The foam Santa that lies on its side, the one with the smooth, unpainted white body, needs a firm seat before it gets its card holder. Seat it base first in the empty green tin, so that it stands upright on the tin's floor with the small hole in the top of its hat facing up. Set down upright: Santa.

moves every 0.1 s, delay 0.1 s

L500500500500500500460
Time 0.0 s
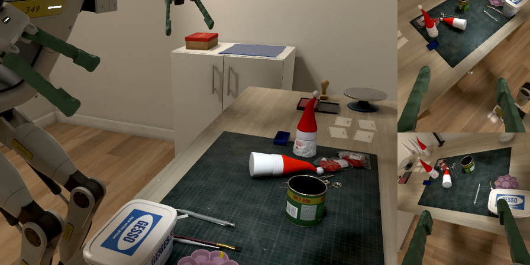C524 R451543397575564517499527404124e328479348 L493539538525576440405509471124e449488654

L502502498497501500460
L505505496492502500460
L508507495487502501461
L509509495484501501500
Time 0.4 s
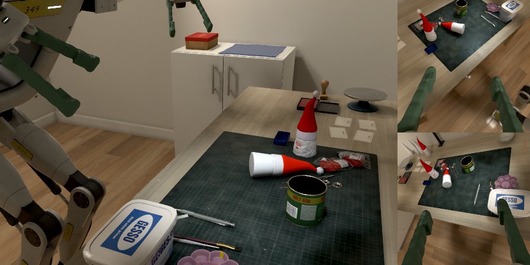C524 R451543397575564518499527404124e328479348 L494540536524571434404506472098e449495655

L509510495483500502500
L510511493483498504500e488566500
L511512490485496506500e489546498
L512514486486494508500e492532497
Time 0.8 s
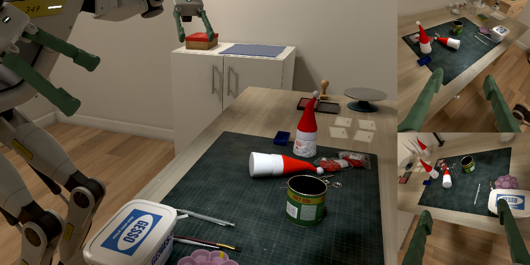C524 R451543397575564517499527404124e328480348 L499546533522552417405492470079e445530657

L511514482489492508500e498516497
L510512480493492508500e505501498
L508510480495493507500e511489497
L507510481496494507500
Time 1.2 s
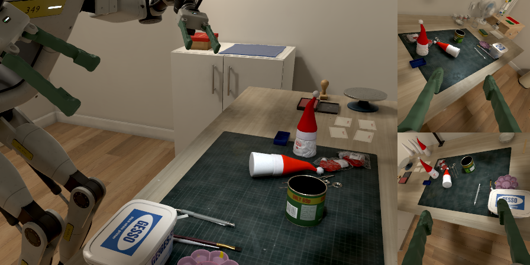C524 R451543397575564517499527404124e328479348 L503551525525544414410477462079e447532655

L505508484498495505500e513486496
L504505488499495504500e511492496
L504505490500495503500e511508492
L503505489501496503500e514519487
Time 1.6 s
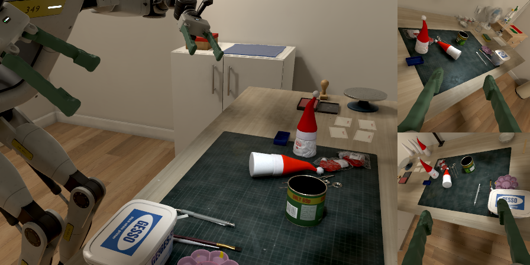C524 R451543397575564517499527404124e328479348 L505554520528544415415470457079e451528654

L503505489501497503500
L504505489500496504500
L504505488500496504500
L504507483501494504500
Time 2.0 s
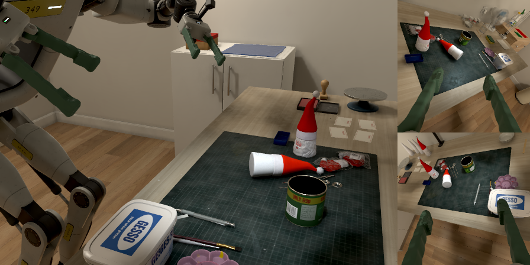C524 R451543397575564517499527404124e328479348 L507557514531546416420465452079e458539646

L506510476503492506500
L507512472504491507500
L508513468505489507500
L508514466506488507500
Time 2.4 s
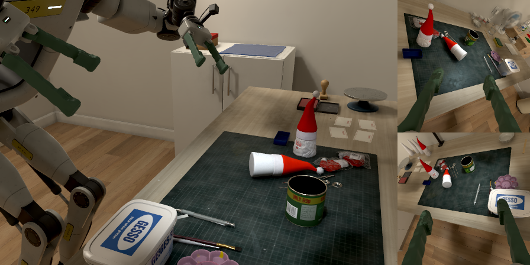C524 R452543397575564517499527404124e328479348 L510561504536552422429461442079e468547634

L508514463507487507500
L508515461507486507500
L508514463507486506500e536484428
L507512469507487505500e531467442
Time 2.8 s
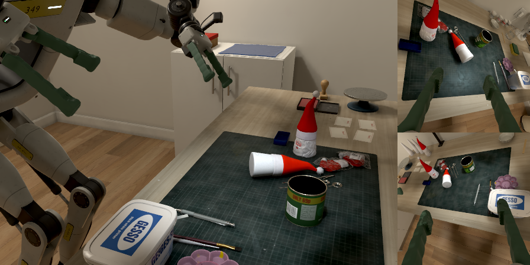C524 R452543397575564517499527404124e328479348 L514568485544564437448461424079e489548598

L506510473506488505500e526455452
L505511474506488504500e523449455
L506513472506487504500e518447449
L507514471506486504500e511448443
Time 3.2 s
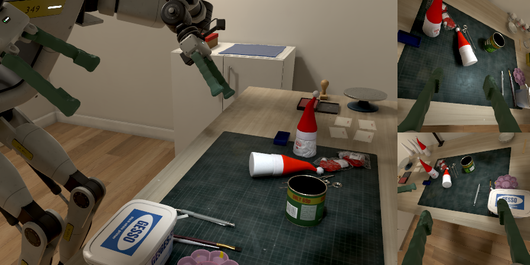C524 R451543397575564517499527404124e328479348 L516572475550571450463465414079e498533583

L508515469507485504500e503452434
L509516469507483503500e495459429
L509517469506483502500e487469429
L509519469505484501500e482479434
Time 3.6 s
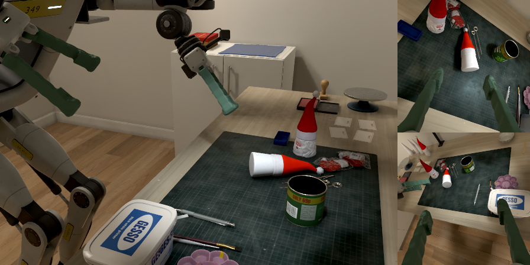C524 R451543397575564517499527404124e328479348 L520579461556577470487472405079e499513555

L510522472505486501500e480486442
L511523476504490501500e479490451
L511522482503495500500e484495467
L509518489501498500500e491498483
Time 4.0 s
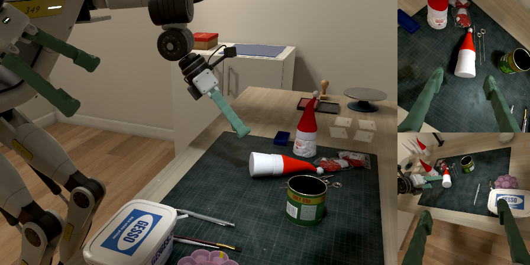C524 R451543397575564517499527404124e328479348 L525588449560579486505479402079e491505529

L504511496
L501504499
hold
hold
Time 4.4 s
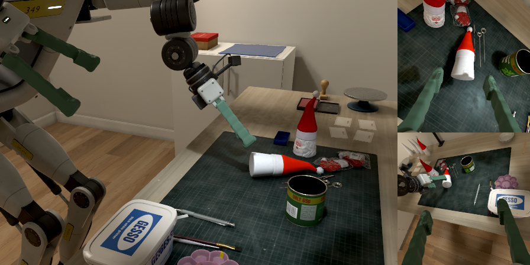C524 R451543397575564517499527404124e328480348 L527592448560579487506479402079e488505524

hold
L506510498
L512520496501500501500
L517527496
L519527495500501500500
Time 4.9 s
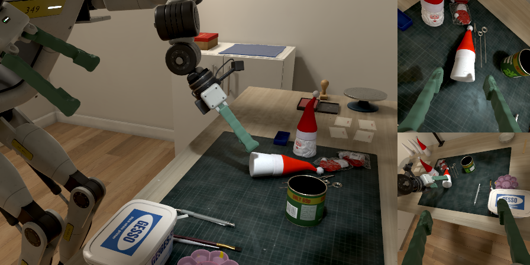C524 R451543397575564517499527404124e328479348 L531597446559580488506480402079e488510523

L517525496
L515520497
L511514498
L507509499499500500472
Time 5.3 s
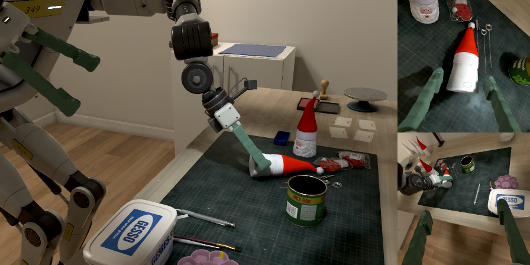C524 R451543397575564517499527404124e328479348 L537606445559580487506480402079e487515521

L504506499
L502503500500500500500
hold
hold
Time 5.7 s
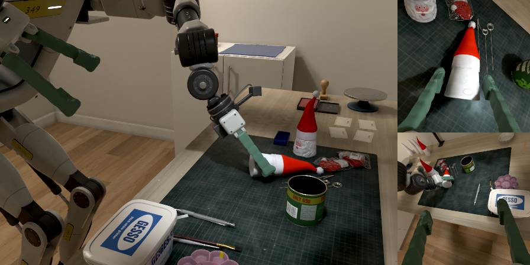C524 R451543397575564517499527404124e328480348 L540609445559580487506480402068e486517521

hold
L500500500500500500495
hold
hold
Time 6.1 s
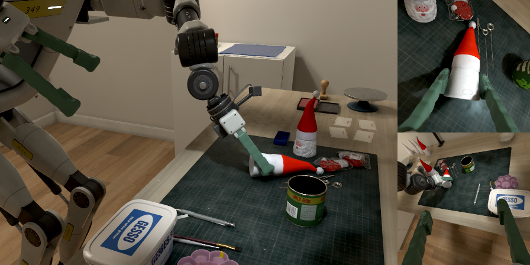C524 R451543397575564517499527404124e328480348 L540609445559580487506480402054e486517521

R505506499503499497460 L500495499
R509511497507499494460 L499490499500501500500
R504512493509499493460 L499490499500502499500
R497510492509499492460 L498493499499504499500
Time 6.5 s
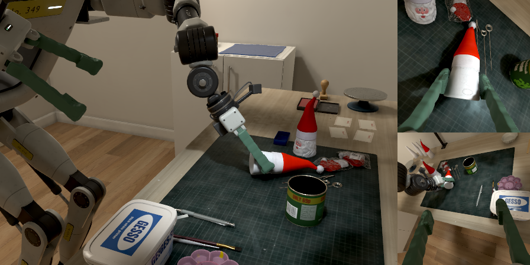C524 R454546396578558522502534406108e324492346 L539607444559580486505480402054e487515522

R494509494509498492469 L497494499499505499500
R494508496509498492500 L498494499499505499500
R494509495509498493500 L498495498499506499500
R494509493509498494500 L498496498499507498500e506492512
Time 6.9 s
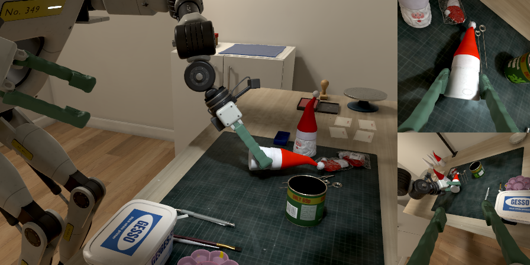C524 R452549394583547531508544411070e315516346 L538604444559578482498479402054e489514525

R492511492511497493500e480555521 L497495498498510497500e508490515
R491513491513497491500 L496493497497513496500
R492514491514496491500 L495492497497515495500
R495514492514495492500 L494492496497516494500
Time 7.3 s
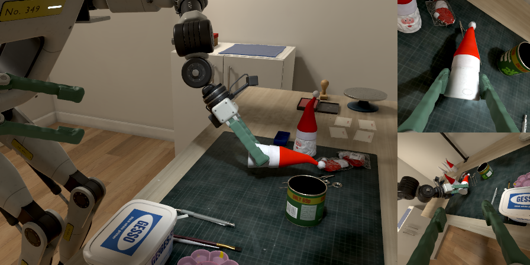C524 R448554391586531541518557420070e307542355 L537602443560575471483477404054e492510532

R501515495513495495500 L494493496497516493500
R508513498511495497500 L493492495496516492500
R516511502509496501500 L492492495496516492500
R523510505507497505500 L492493496496515492500
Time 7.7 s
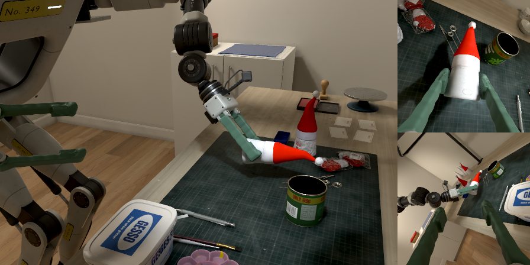C524 R448560388584514552529570434070e306552360 L534598441558567454458476412054e496507542

R525507507504498507500e531496485 L493494496497513493500
R525505507501499508500e530495486 L495496497497510493500
R524504507500499508500 L494497497497509494500
R524503508500499508500 L494497497497508495500
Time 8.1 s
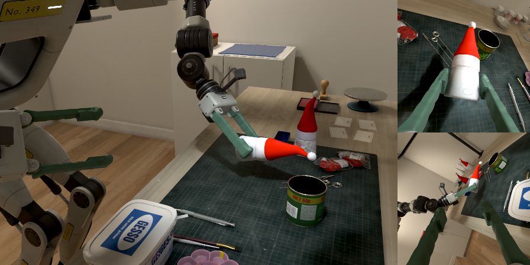C524 R459564391581518556525576440070e319552354 L531596439555558440440478423054e498505549

R525503509500500509500 L495496497498508495500e503507512
R526503510500501510500 L495497497498507494500e503510512
R527502510499501511500 L495497498497507494500e503510512
R528502510499500511500 L495497498497507494500e502509510
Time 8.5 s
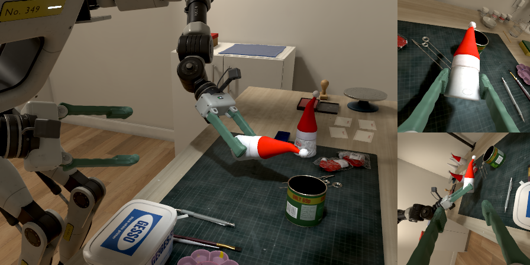C524 R470565395578528557515579441070e335554352 L529594438552552432430482431054e499507553

R531502511498500512500 L494498497498508494500e502511511
R532502513498501513500 L495497497497508493500e502513512
R533503514498502514500 L494498497497508493500e501515511
R535501515497502514500 L493497497497508492500e501516511
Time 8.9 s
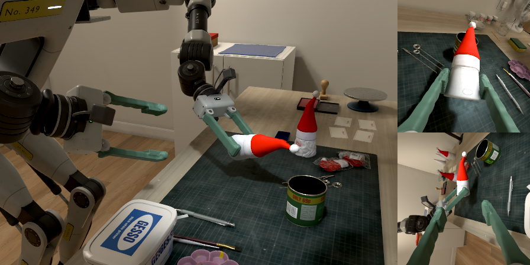C524 R483566400571542556500580440070e357554351 L526593437549544425421487440054e500512558

R538502516497502515500 L493496496496508491500e500519511
R541504518497502516500 L491498496495509491500e500523511
R542503519496503516500 L492496495495509490500e499523511
R538506519496503514500e558465519 L491498496496508491500e498524510
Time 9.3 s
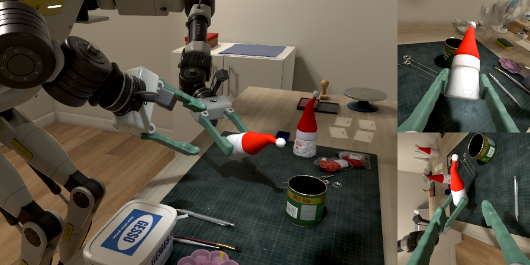C524 R502568408560561552479575437070e393544359 L523592435543533416412496453054e500522563

R533506516496502511500e544463516 L490496496496507492500e497521508
R525509512496502507500e531473514 L489498496498505494500e498517505
R518509509497502504500e520487511 L491500496499502497500e498513502
R509505504 L495500497499501499500
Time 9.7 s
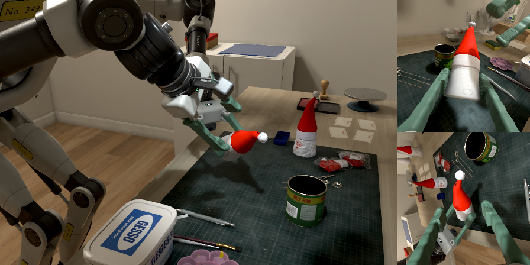C524 R515571415551572547466567434070e408532366 L518590433539525411408503461054e499529566

L498500499
R499500500
hold
R502503502
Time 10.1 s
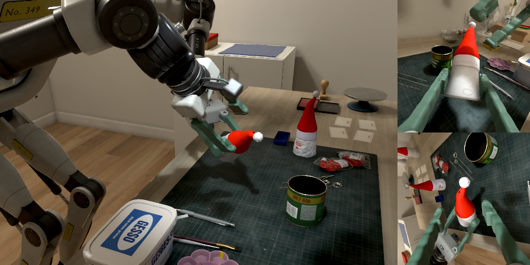C524 R517572416551573546466566434070e409532366 L518591433539524411408504461054e499530566

R508509507
R512515512500500499500
R513517513
R512516511
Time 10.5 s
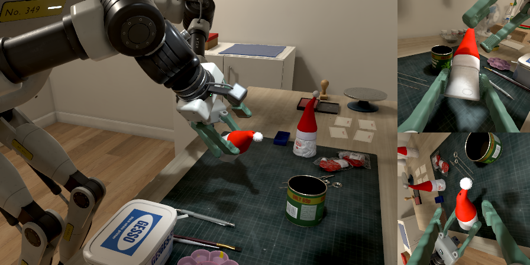C524 R520575419551572546466566433070e411534368 L518591433539524411408504461054e499530566

R509512508
R506508505500501500470
R503504503
R501502501
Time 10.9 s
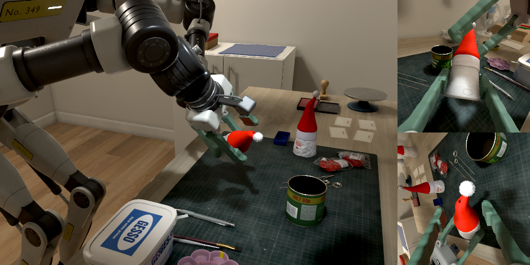C524 R524581422552572546466567434070e414536372 L518591433538524411408504461054e499530566

hold
hold
hold
hold
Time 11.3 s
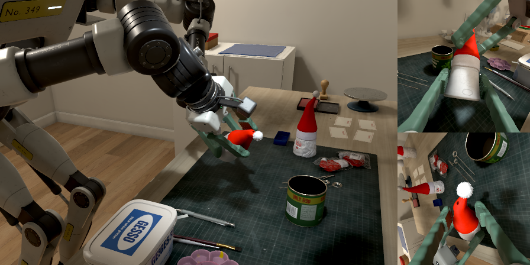C524 R524581422552572546465567434044e414537372 L518591433539524411408504461054e499530566

R500500500500500500494
hold
hold
L500500500500500500520
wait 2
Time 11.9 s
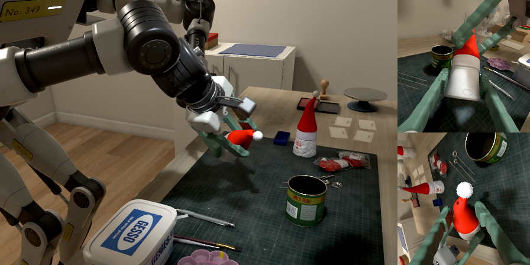C524 R524581422552572546465566434044e414537372 L518591433539524411408504461054e499530566

hold
hold
L500500500
L498499504500500500522
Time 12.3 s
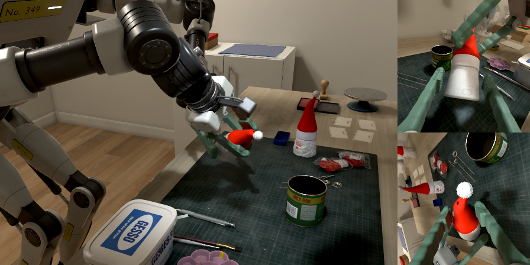C524 R524581422552572546466567434044e414537372 L518591433539524411408503461074e499530566

R501499498 L493494516
R504497495498500499500 L489489527
R509490489493499495500 L486485533e499498538
R513485485489499492500 L485484533e498498540
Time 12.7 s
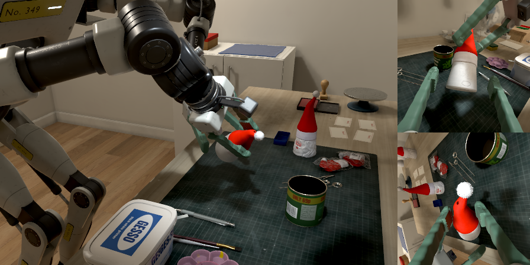C524 R525581421552572545466566433044e414536372 L515588439539524411408503461096e499528572

R514483485486500491500 L489484527e498495532
R515485488484500491500 L492485521
R517484488483500491500 L493486517
R518485489483500492500 L493487516
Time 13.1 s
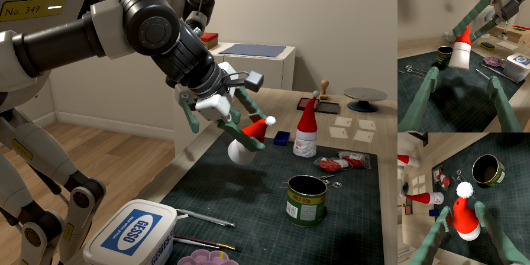C524 R531574415561573531475555421044e415531371 L509581451539524411408504461096e498526586

R520486489483500492500 L494487514
R521489489483500492500 L495487512
R521491490483500493500 L496488510
R521493491482500494500 L496490508
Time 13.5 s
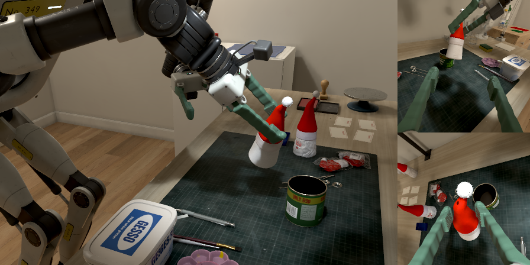C524 R539568410570571513481536409044e418526373 L507575458539524411408504461096e497523594

R520494492482500495500 L497492507
R519497493484500495500 L498495504
R519500491486501496500 L500498502
R519503490489501497500
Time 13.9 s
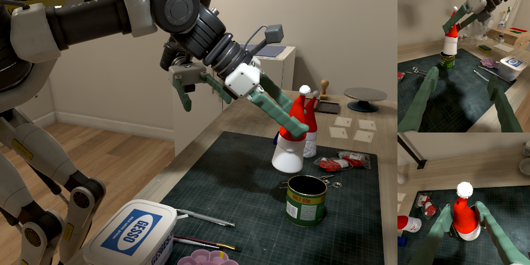C524 R548566407575566495483512402044e423522378 L505572461539524411408504461096e497521597

R517505489493500498500 L500500500
R513505490497500499500
R507503493
hold
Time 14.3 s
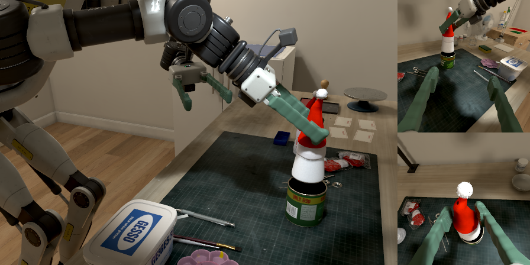C524 R556568402577563487483502402044e426521383 L505572461539524411408504461096e497521597

R500500500
hold
R499501501
R497506501
R497511501
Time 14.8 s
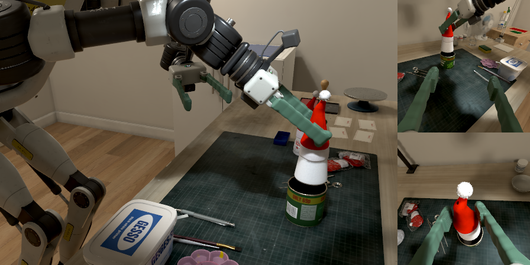C524 R556568402577563487483502402044e426521383 L505572461539524411408503461096e497521597

R498517501
R499522500
R500526500
R500527500
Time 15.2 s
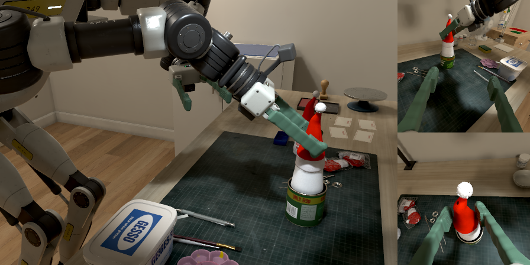C524 R555576402577563487482502402044e425527383 L505572461539524411408503461096e497521597

R500526500
R500522500
R500519500
R500513500
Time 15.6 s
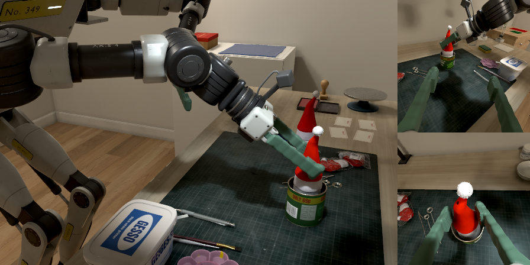C524 R555587402577563487483502402044e425532384 L505572461539524411408503461096e497521597

R500508500
R500504500
hold
hold
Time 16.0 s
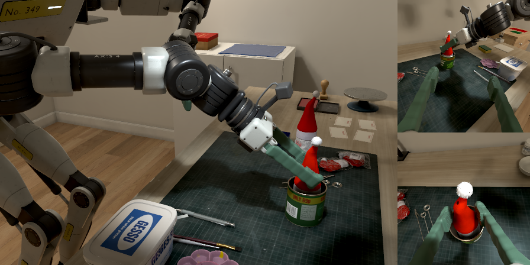C524 R555590402577563487482502402044e425533384 L505572461539524411408504461096e497521597

R499501500500500500515
hold
R500501500
hold
hold
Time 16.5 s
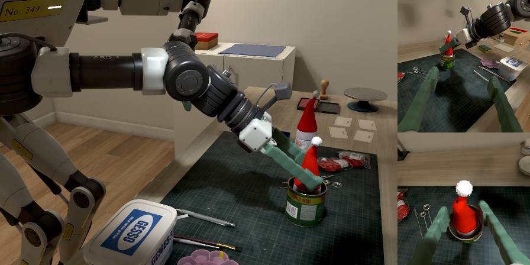C524 R555590402577563487482502402059e424533384 L505572461539524411408504461096e497521597

hold
R497497501500500500540
R490491502500500500540
R482483503500500500534
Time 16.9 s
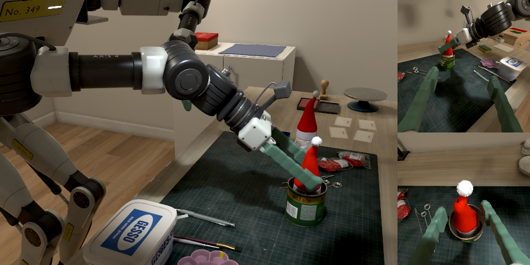C524 R554589402577563487483502402072e424533383 L505572461539524411408503461096e497521597

R475476503
R471471504
R470468505
R472466505500500501500
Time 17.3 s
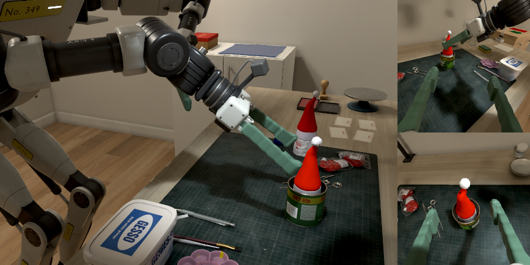C524 R541577404577562487483502402100e417529373 L505572461539524411408503461096e497521598

R476467504
R480471503
R483476503
R488480501e498485495
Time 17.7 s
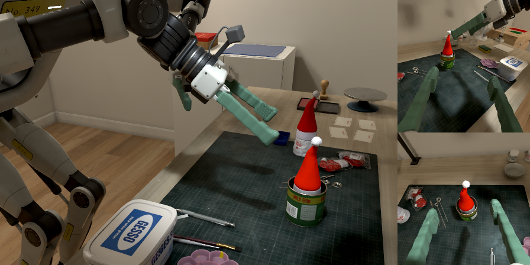C524 R532564406577563487483502402100e414524369 L505572461539524411408503461096e497521597

R494489501e500490498
Le501496498
L500500500
hold
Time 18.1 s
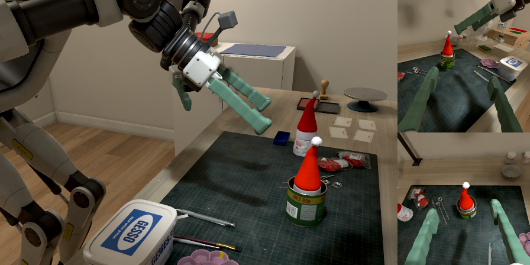C524 R530561406577563487483501402100e414521369 L505572461539524411408503461096e497520597

hold
R500500500
hold
hold
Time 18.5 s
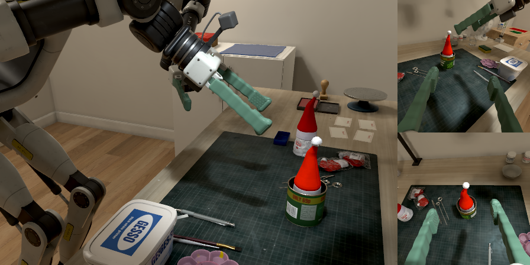C524 R530561406576563487483501402100e414521369 L505572461539524411408503461096e497520597

hold
hold
hold
hold
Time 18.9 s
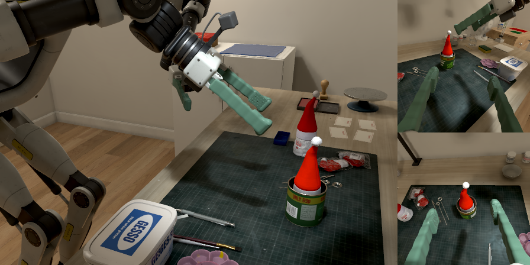C524 R530561406576563487482501402100e414521369 L505572461539524411408503461096e497520597

done
